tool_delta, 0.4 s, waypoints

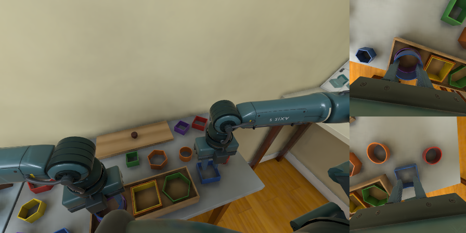R 114 445 267, -1 100 0, 98 1 17, 28. L -174 437 149, 0 100 0, 92 0 40, 45. Base. Camera 503, 0 66 75, 100 0 0

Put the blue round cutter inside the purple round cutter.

R500500506500500499500 L500499502499500500505
